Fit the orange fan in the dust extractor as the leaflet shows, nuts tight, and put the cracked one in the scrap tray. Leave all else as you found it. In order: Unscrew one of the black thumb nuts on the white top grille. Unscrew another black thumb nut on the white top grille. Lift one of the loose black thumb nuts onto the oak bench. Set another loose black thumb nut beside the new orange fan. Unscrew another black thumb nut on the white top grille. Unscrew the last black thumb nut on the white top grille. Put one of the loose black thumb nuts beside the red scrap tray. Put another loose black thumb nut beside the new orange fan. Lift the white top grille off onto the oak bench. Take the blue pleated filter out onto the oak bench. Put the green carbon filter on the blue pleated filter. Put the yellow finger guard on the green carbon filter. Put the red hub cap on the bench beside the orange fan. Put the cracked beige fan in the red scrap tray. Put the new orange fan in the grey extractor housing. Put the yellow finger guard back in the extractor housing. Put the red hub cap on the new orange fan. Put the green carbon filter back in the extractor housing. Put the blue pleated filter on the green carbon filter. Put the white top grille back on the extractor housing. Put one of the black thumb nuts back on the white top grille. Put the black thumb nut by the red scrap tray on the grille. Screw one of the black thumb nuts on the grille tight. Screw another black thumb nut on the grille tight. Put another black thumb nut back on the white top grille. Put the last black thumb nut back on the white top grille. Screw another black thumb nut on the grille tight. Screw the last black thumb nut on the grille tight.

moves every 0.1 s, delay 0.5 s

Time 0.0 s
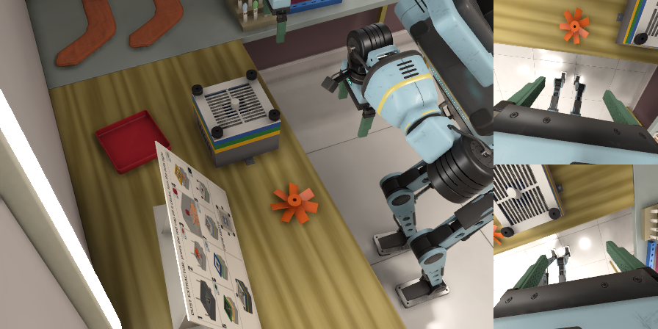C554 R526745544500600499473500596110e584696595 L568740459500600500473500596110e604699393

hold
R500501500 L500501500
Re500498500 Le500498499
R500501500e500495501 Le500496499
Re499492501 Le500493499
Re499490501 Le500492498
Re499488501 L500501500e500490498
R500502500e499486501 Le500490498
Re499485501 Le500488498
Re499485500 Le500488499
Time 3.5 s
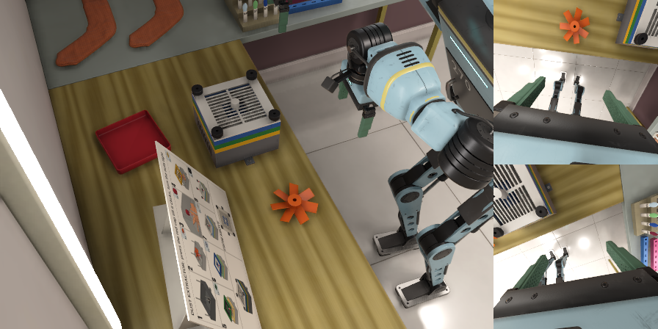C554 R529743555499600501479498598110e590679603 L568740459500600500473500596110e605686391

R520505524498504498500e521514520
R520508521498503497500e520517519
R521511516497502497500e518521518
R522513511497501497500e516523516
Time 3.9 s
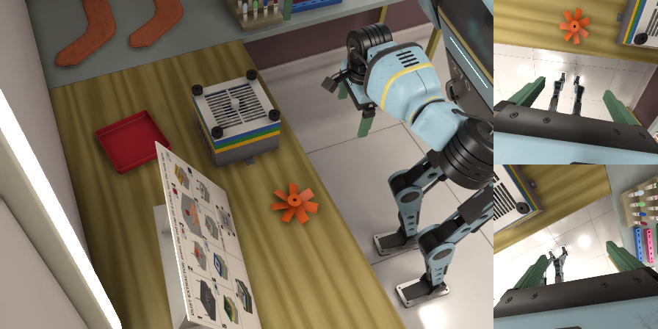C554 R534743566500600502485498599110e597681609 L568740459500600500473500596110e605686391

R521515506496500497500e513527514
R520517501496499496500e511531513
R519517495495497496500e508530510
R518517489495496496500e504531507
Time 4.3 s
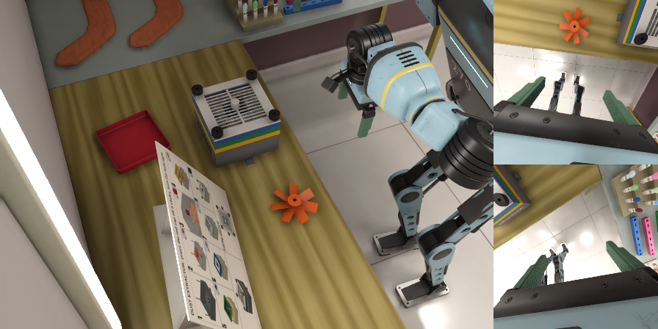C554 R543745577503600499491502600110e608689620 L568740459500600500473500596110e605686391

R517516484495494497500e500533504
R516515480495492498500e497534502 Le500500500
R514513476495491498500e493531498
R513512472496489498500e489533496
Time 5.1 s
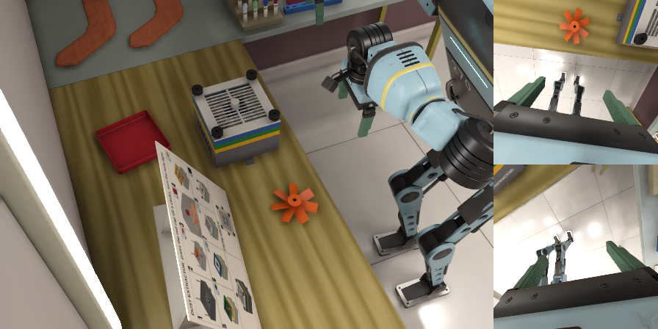C554 R559759572513598486482516597110e612716626 L568740459500600500473500596110e605686391

R508499469499486503500e477516484
R508498470500486503500e477511484
R507497473501486504500e476508481
R506496475501487504500e478506482
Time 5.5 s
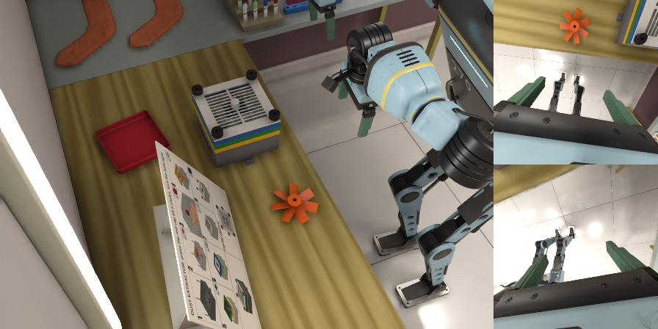C554 R563762561516597484467520592110e607725623 L568740459500600500473500596110e605686392

R506495477502487504500e478503482
R505494479502488505500e479500482
R505494482502489505500e482499485
R505495484502490505500e484498486
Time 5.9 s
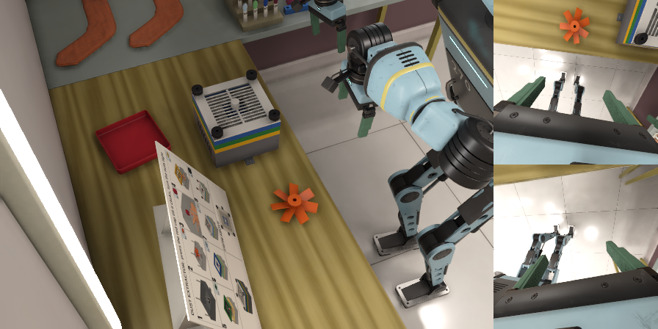C554 R567762546515598487446519582110e594733615 L568740459500600500473500596110e605685392

R504495487503491505500e485496486
R503495489503492504500e486496486
R503495491502493504500e489496489
R502496493502495503500e491496491
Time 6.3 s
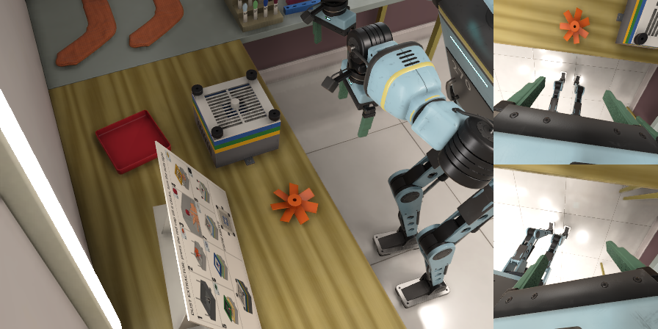C554 R569760536510599493430512571110e585734607 L568740459500600500473500596110e605686392

R502497495501496502500e494496493
R501498496501497502500e496498496
hold
R500500499
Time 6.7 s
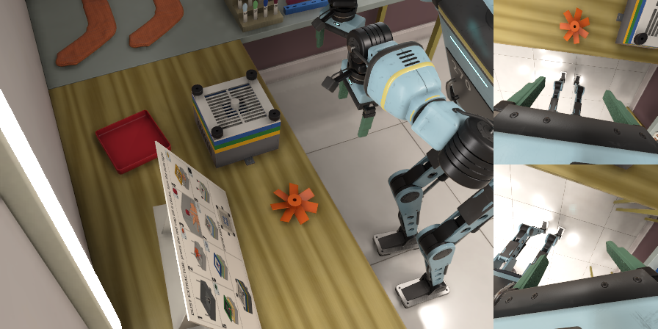C554 R570758531504600497422505562110e580733603 L568740459500600500473500596110e605686392

hold
hold
hold
B501498501
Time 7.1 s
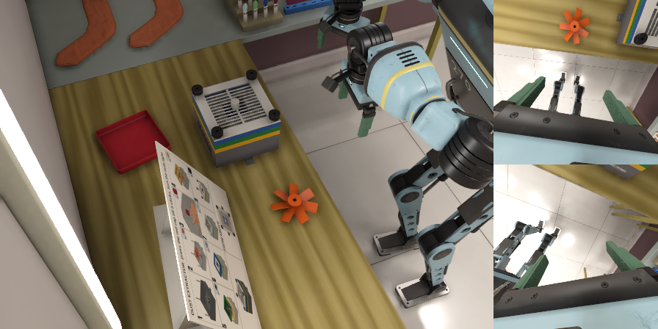C554 R571757529500600500418500557110e578731600 L568740459500600500473500596110e605686392

B502495503
B503492505
B504489507
B506485509
B507482511
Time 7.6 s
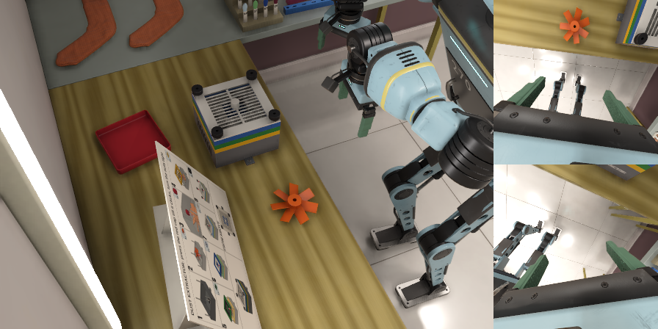C554 R571757529500600500418500557110e577731600 L568740459500600500473500596110e605686392

B508479513
B509477515
B511474517
B512472518
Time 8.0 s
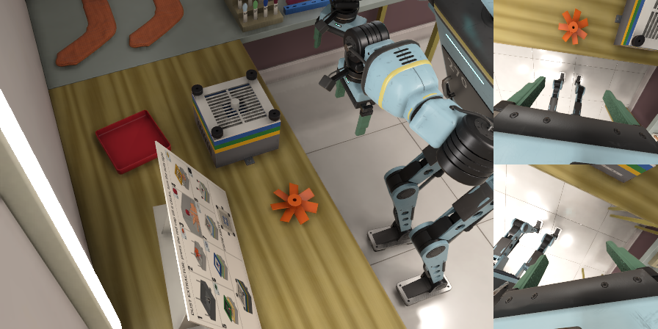C554 R568757531500600500417500555110e572731602 L566740460500600500471500596110e604686394

B512469520
B513467521
B514465522
B515464523
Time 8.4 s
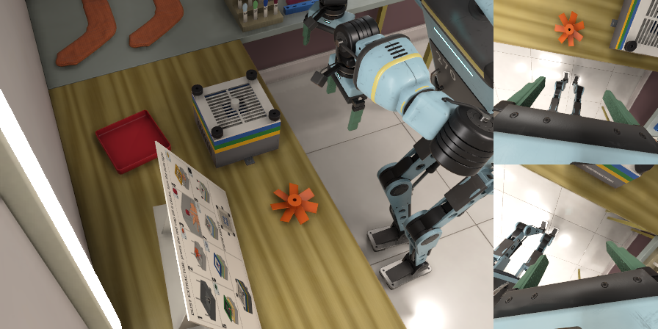C554 R561757534500600500415500552110e564731605 L562740464500600500467500594110e603686398

B515463524
B515462525
B516461525
B516461525
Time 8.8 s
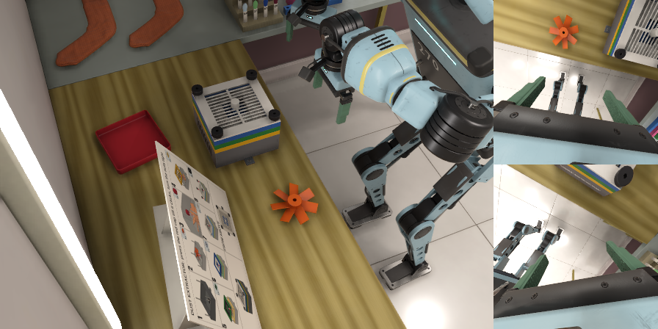C554 R548757539500600500411500546110e545731610 L554740469500600500461500592110e599686407

B516461525
B516461525
B516461525
B516461524
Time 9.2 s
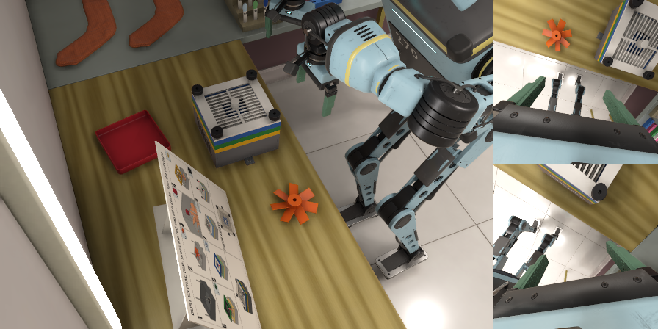C554 R535757543500600500409500540110e530731614 L546740474500600500455500589110e595686414

B515463523
B514464523
B514466522
B513468521
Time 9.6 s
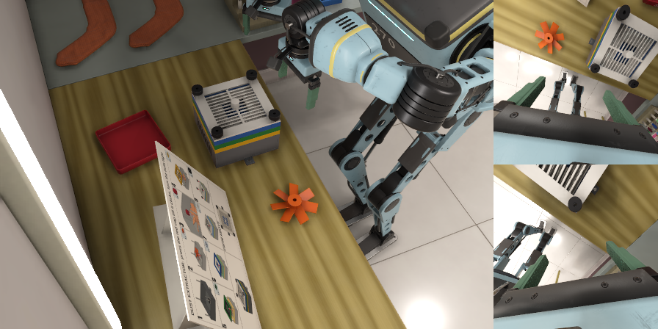C554 R520757547500600500406500534110e510731617 L536740479500600500448500586110e590686423

B512470519
B511472518
B510474516
B509477515
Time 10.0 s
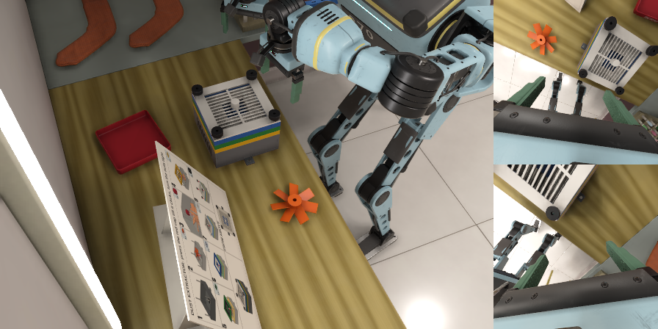C554 R506757550500600500404500527110e491731619 L527740483500600500442500582110e584686431

B508480513
B507483511
B506486509
B504489507
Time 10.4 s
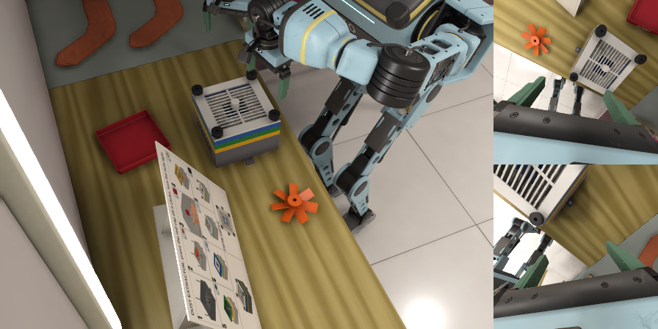C554 R494757551500600500402500521110e472731619 L518740486500600500437500578110e578686438

B503493505
B502496502
hold
hold
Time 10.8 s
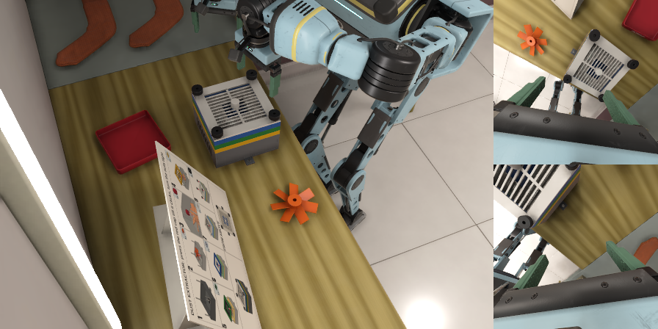C554 R487757552500600500402500518110e464731619 L514740487500600500435500576110e576686441

hold
R505502496500506500460e498496496 L498503499500510500460
R509504492500513500460e497492492 L495506498500521500460
R516507486500523500460e495487485 L492510496500534500460
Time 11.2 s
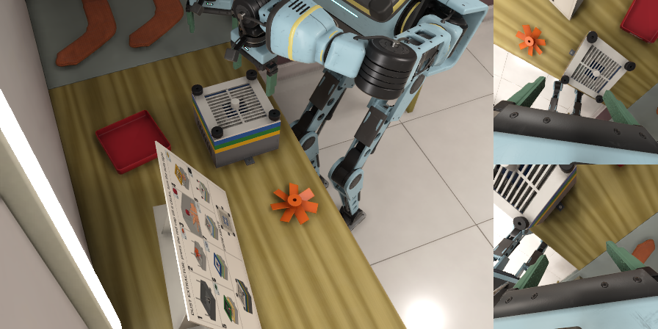C554 R485757552500600500401500516110e460731618 L512740487500600500434500575110e574686442

R522509481500531500460e493482478 L490512494500543500500
R527511477500537500474e493478469 L490514494500547500500
R529512475500542500500e494480465 L490513494500548501500
R529512475499543500500e498491460 L490513495500547501460
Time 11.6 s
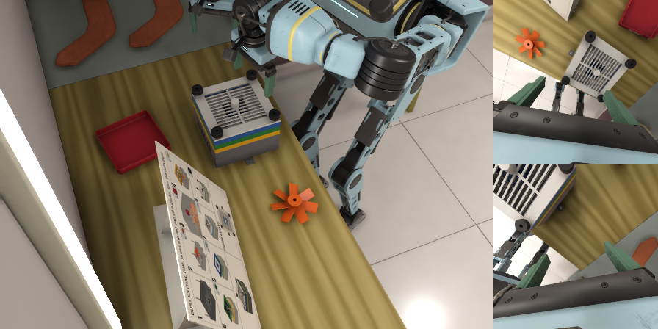C554 R486758551500600500403500522096e460731618 L512741487500600500442500581110e574686442

R530513475499543500500e501502456 L490514495500547500466
R528512476499541500500 L489514495500549500500
R524510479500536500500 L489513494500550501500
R519508484500527499500 L489514494500550501500e496511501
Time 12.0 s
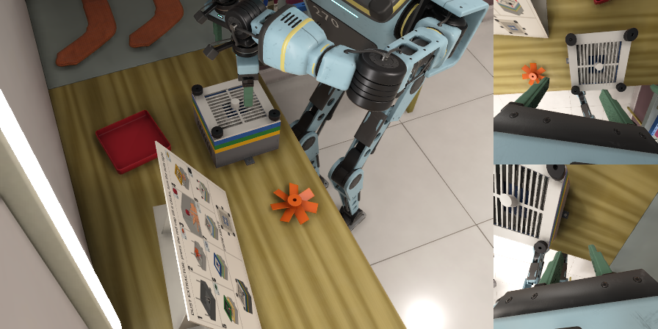C554 R496762542500600500424500565048e457724608 L507746485500600500501500600089e571693442

R513505490499519499500 L489514494499550501500e494510503
R506503495499510500500 L489514495499550501500e494511503
R502501498 L489514495500550500500e493511504
L489514494500550500500e495511503
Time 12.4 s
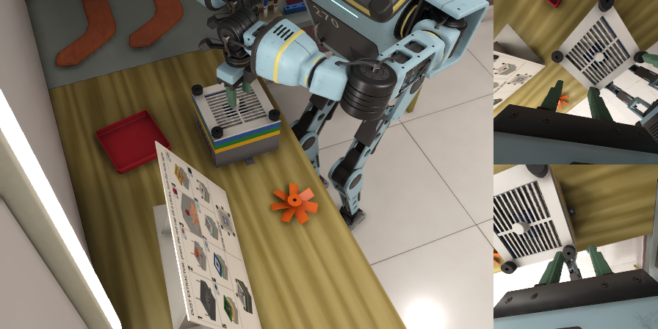C554 R508767532499600500475500597048e457722590 L503752482500600500566499575047e568699442

R500499500500500500500 L490514494500550501500e495511503
L490514494500550501500e495511503
L489513494500550501500e495509504
L489514495500550501500e494509505
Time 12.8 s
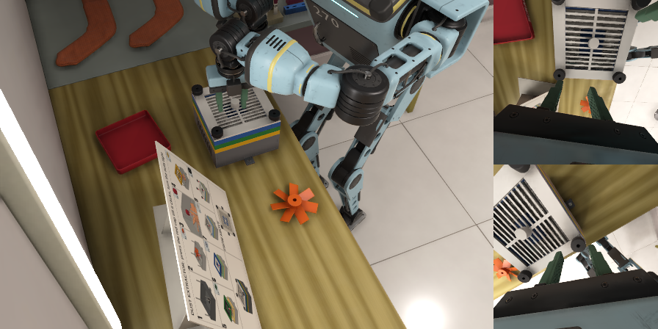C554 R512769528500600500498500600048e459725581 L498759479500600500600500502047e565706443

L489513495499548501500e493508506
L492512496499539500500e496508504
L495508496500528500500e498505502
L497503498500516501500
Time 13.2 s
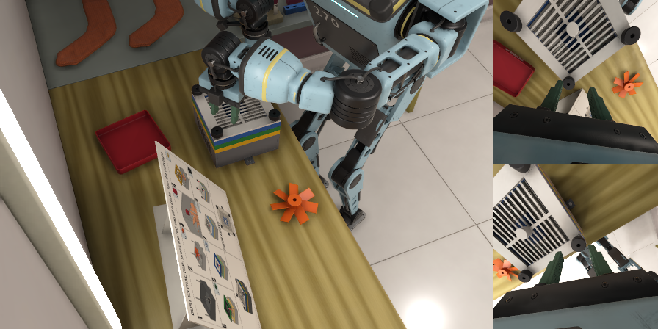C554 R512769528500600500498500600048e458724581 L494764477500600500581500441047e563709444

hold
L500501500500501500500
hold
hold
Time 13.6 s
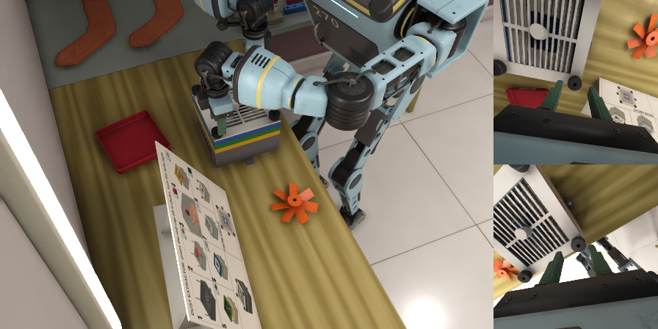C554 R512769528500600500498500600048e458724581 L490769475500600500527500404047e561713447

hold
R499504501500507500500 L500503501500506500500
R498509502500514500500 L500507501500513500500
R498513503500521500500 L499512501500521500500
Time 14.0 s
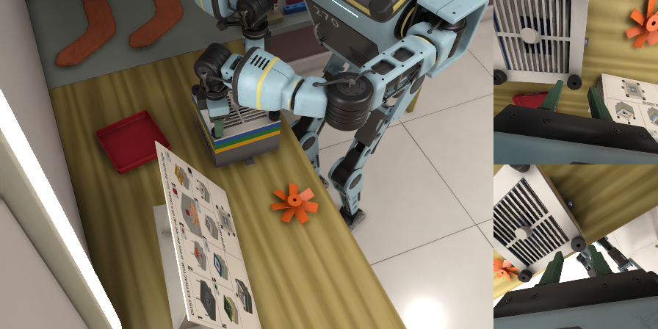C554 R512769528500600500498500600048e459724581 L489770475500600500522500402047e561713447

R498515503500526500500 L499515501500525500500
R498513503500523500500 L500514501500522500500
R499510502500516500500 L500509501500516500500
R500506501500508500500 L500505500500508500500
R500503501500503500460 L500504500500503500460
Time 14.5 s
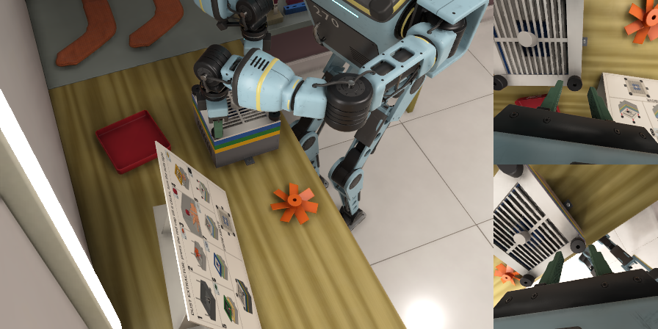C554 R512771528500600500508500600048e458726582 L489771475500600500513500401047e561715447

R499501500500501500460 L500502500500500501460
R500501500500500500460 L500501500500500501462
R500501500500500500469 L500500500500500500500
hold
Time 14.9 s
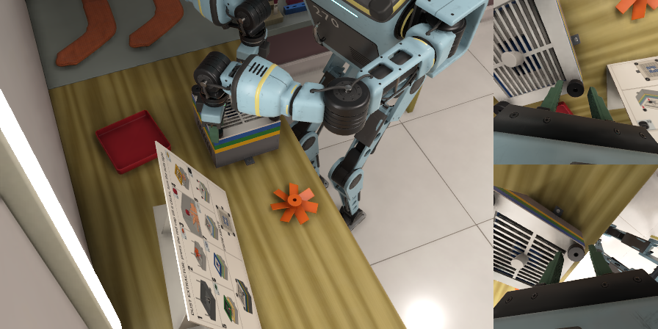C554 R511776529500600500539500592048e459729584 L489776475500600500481500402047e560718447

R500501500500498500500 L500500500500498500500
R500501500500493500500 L500500500500493500500
R500501500500473500500e499495500 L500500500500473500500e500497500
R500501500500452500500 L500500500500452500500
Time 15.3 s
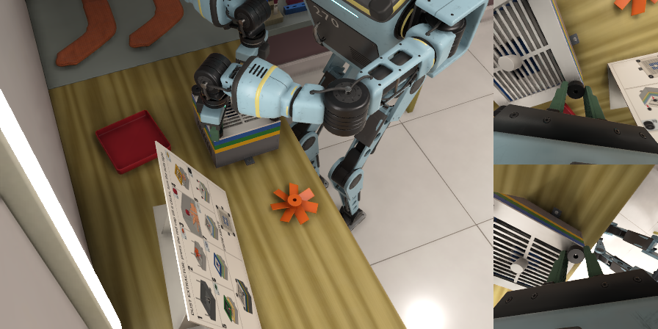C554 R511777529500600500542500591030e459730585 L489777475500600500479500402030e560719447

R500501500500441500500 L500500500500442499500
R500501500500440500500 L500500500500441499500e501499500
R500501500500440500500 L500500500501440499500
R500501500500440500500 L500500500501440499500e500498500
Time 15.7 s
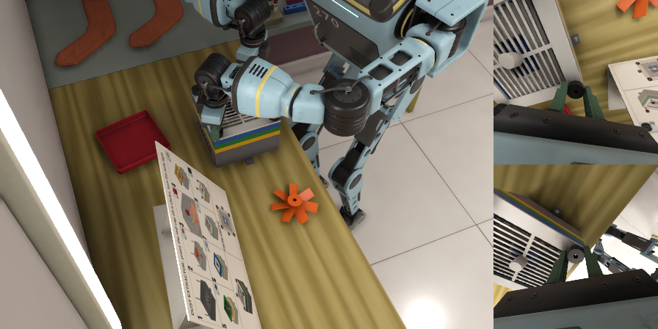C554 R511777529500600500534500594030e459730585 L489777475500600500487500401030e560719447

R500501500500440500500 L500500500501440499500
R500501500500440500500e499493500 L500500500501441499500
R500501500501440500500 L500500500502441499500
R500501500501440500500 L500500500502441500500e501499499
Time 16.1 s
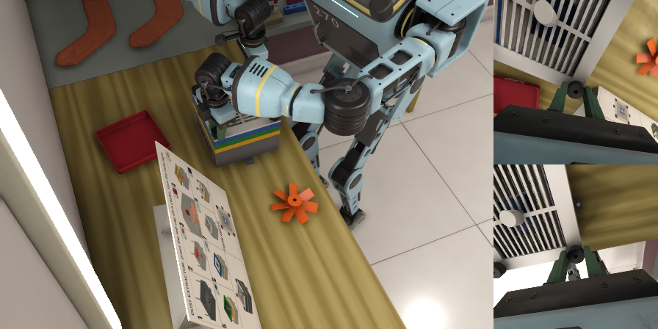C554 R511777529500600500453500588030e458728585 L489777475499600500565500424030e560718447

R500501500501440500500 L500500500502441500500
R500501501501440500500 L500500500502441500500
R500501500501441500500 L500500500502440500500e501500499
R499501500501441500500 L500501500502440500500
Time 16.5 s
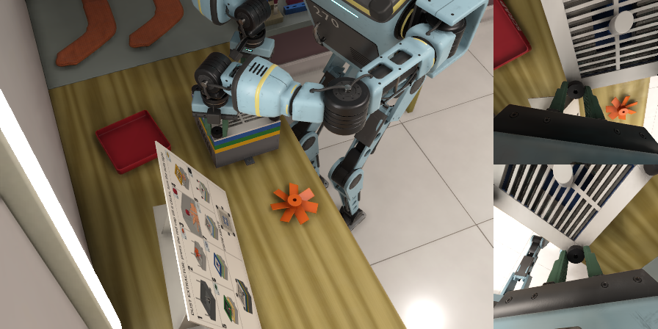C554 R511777529500600500402500520030e458726585 L489777475500600499600500502030e560718447

R499501500501441500500 L500501500502440501500
R499501500500440501500e500494499 L500501500502441501500e502500498
R499501500500441501500 L500501500502441501500
R499501500500441501500 L500501500501441501500
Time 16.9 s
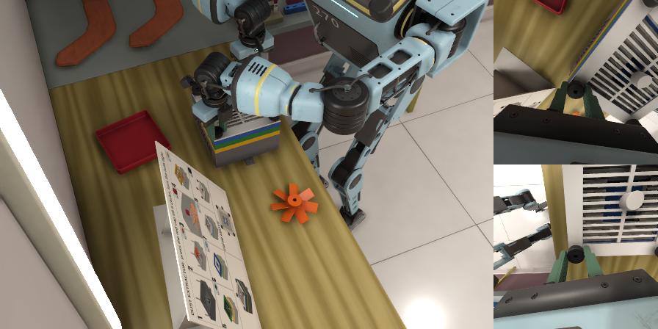C554 R511777529500600500429500429030e458724585 L489777475500600499554501584030e560717447

R499501500500440501500 L500501500501440501500e501501498
R499501500500440501500 L500501500501440501500
R499501500500440501500 L500501500501440501500
R499501500500441501500e500495499 L500501500501441501500e502499498
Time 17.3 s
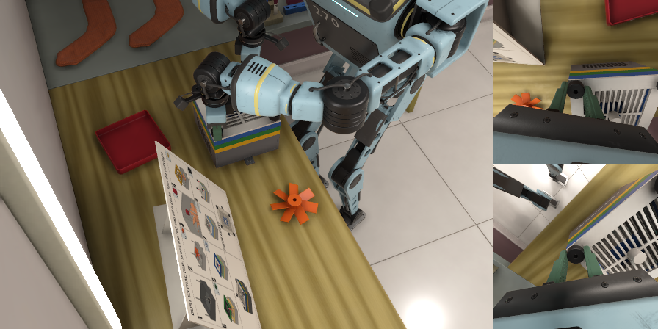C554 R511777529500600500498500400030e458723585 L489777475501600499481501598030e560717448

R499502500500441501500 L500501500501441501500
R499502500500441500500 L500501500500441501500
R499502500500441500500 L500501500500441501500e502500498
R500502500500444500500 L500501500500445501500
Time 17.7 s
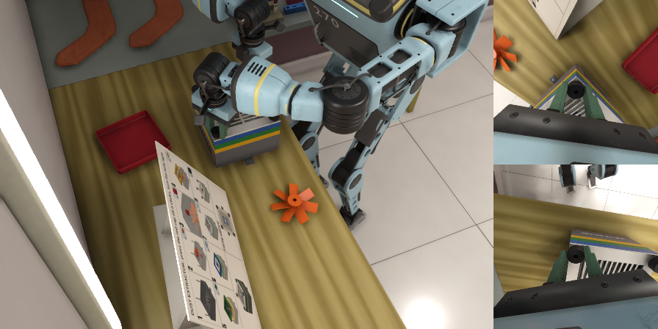C554 R511777529501600500583500444030e458721584 L489777475501600499407501537030e560718448

R500502500500465500500 L500501500500465501500
R500502500500487500500
L500501500500498501500
hold
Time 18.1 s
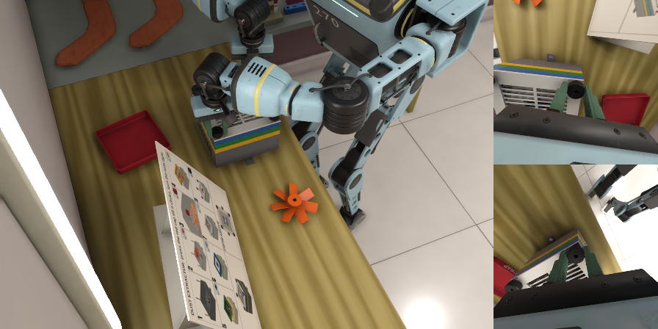C554 R511777529500600500599500516030e458720584 L489777475501600500407501463030e560718448

R500502500500501500510 L500501500500501501510
R500502500500508500500 L500501500500508501500
R500501500500519500500e499498501 L500501500500519501500
R500499500499536500500 L500500500500536501500e499498500
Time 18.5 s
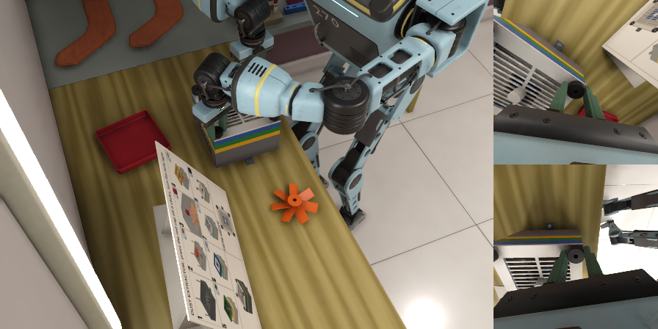C554 R511777529500600500583500555030e458719584 L489777475501600500430500428030e560717447

R500499500500551501500 L500500500500551501500
R500500500500558500500 L500499500500558500500
R500500499500559500500 L500500500499559500500e499499501
R500500500500559500500 L499500500500560501500
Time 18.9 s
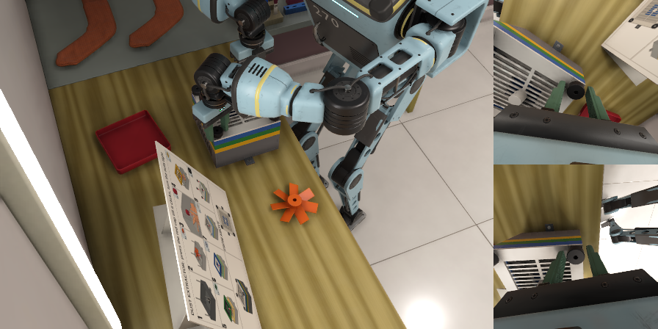C554 R511777529500600500590499544040e458720584 L489778475500600500422500438040e560718447

R500500500500560500500e500501500 L500500500500560501500
R500500500500560500500 L501501500500559500500
R500500500500560500500 L500500500499559500500e499498501
R500500500500559500500 L499500500499559500500
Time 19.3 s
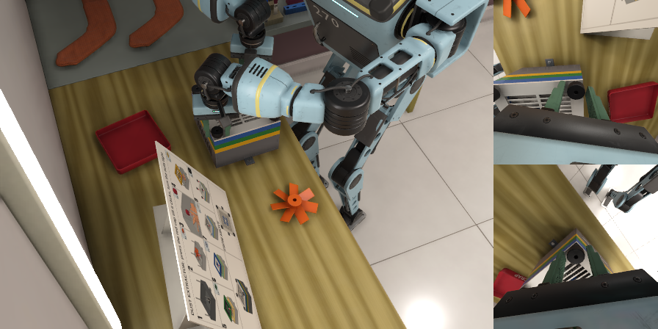C554 R511777529500600500594500466040e458721584 L489777475500600500401500513040e560718447

R500500500500559500500 L499499500500560501500
R500501500500559500500e500502499 L500500500500560500500e500500501
R500500500500559500500 L501500500500559500500
R500500500500560500500 L500500501500559501500
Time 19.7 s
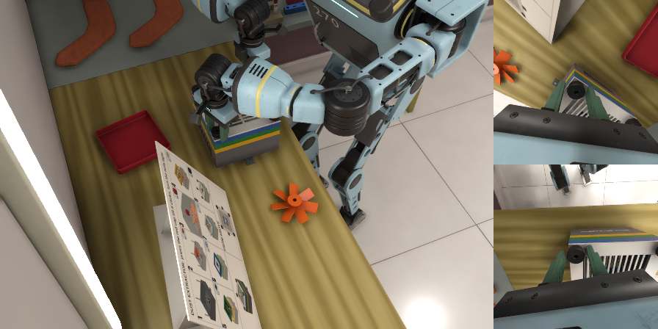C554 R511777529500600500534500406040e458722585 L489778475500600500446500584040e560718447

R500500500500560500500 L500501500500559501500e499499500
R500500500500560500500e500502500 L500500500499560500500
R500500500500559500500 L500500500499560500500
R500500500500559500500 L500500500500559501500
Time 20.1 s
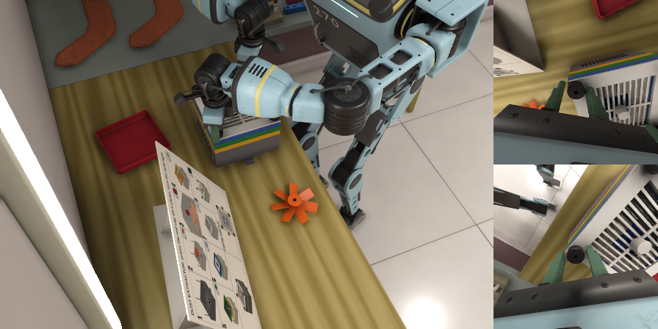C554 R511777529500600500459500409040e458723585 L489777475500600500521500598040e560718447

R500501500500559500500e500503499 L500500499500559501500e501500499
R500500500500560500500 L500500499500560500500
R500500500500560500500 L500500500499560500500
R500500500500559500500 L500500501500559501500e500499500
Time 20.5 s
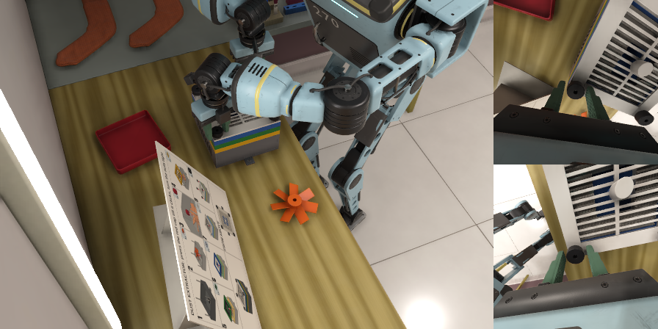C554 R511777529500600500404500473040e458725585 L489777475500600500588500547040e560717447

R500500500500555500500 L500500500500555501500
R500500500500534500500 L500500500500533500500
R500500500500506500460 L500501500500506500460
R500500500500476500500e499495500 L500500500500476500500
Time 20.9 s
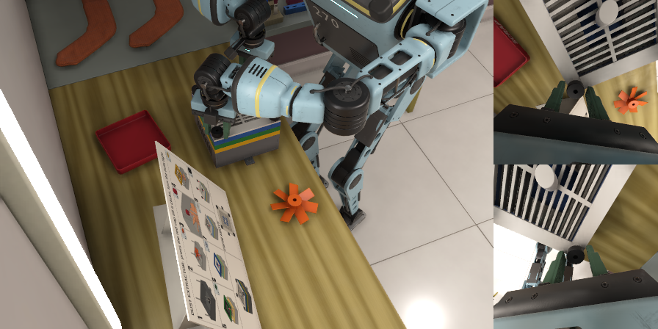C554 R511777529500600500425500566040e458727584 L489777475500600500588500452040e560718447

R500500500500453500500 L500500500500454500500
R500500500500444500500 L500500500500444500500e500498500
R500500501500442500500 L500500500500442499500
R500500501500442500500 L500500500501442499500
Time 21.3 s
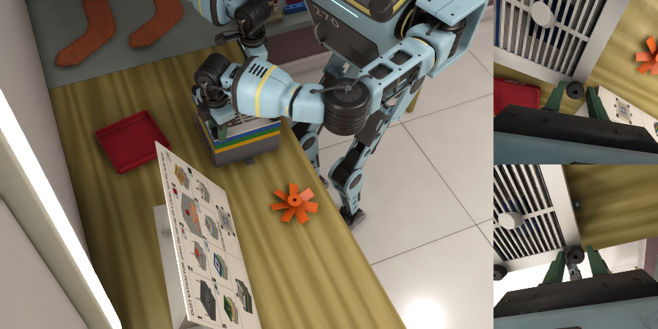C554 R511777529500600500466500594040e458728585 L489777475500600500554500416037e560718447

R500500501500442500500 L500500500501442499500e500499500
R500501501501442500500 L500500500501442499500
R500501501501441500500e499494500 L500500500501441499500
R500501501501442500500 L500500500501442499500
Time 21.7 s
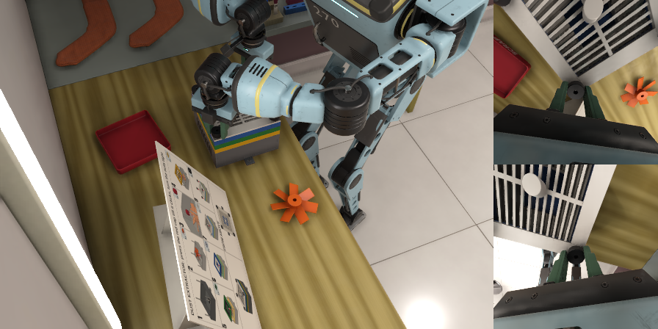C554 R511777529500600500410500544029e458726585 L489777475500600500597500477030e560718447

R499501501501442500500 L500500500501442500500e500499500
R499501501501442500500 L500500500502442500500
R499501501501442500500 L500500500502442500500
R499501501501442500500 L500500500502442500500e500500499
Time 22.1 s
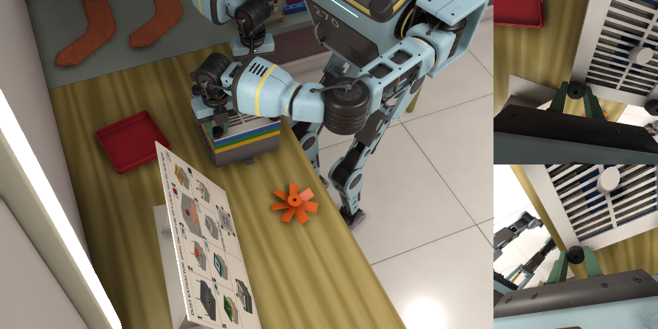C554 R511777529500600500404500471029e458725584 L489777475500600499587501549030e560718447

R499501501501442500500 L500500500502442500500
R499501500501442501500e499494498 L500500500502442500500
R499501500500442501500 L500500500502442501500
R499501500500442501500 L500500500502441501500e502499498
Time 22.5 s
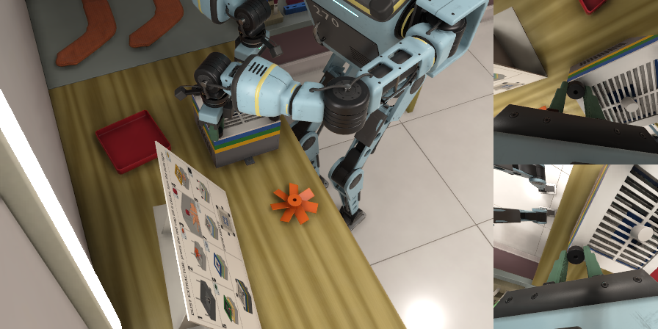C554 R511777529500600500469500405029e458723585 L489777475500600499510501600030e560718447

R499501500500442501500 L500500500502442501500
R499501500500442501500 L500501500501442501500
R499501500500442501500 L500501500501442501500e501500498
R499501500500442501500 L500501500501442501500
